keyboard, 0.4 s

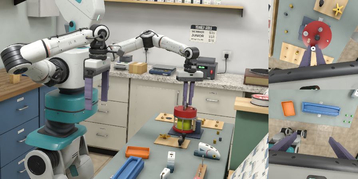R -120 383 1358, 0 100 0, -33 0 -94, 128. L 303 508 1880, 0 100 0, -99 0 -17, 16. Base. Camera 654, 1 23 97, 100 -5 0

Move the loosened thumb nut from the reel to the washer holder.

L> r7 x9
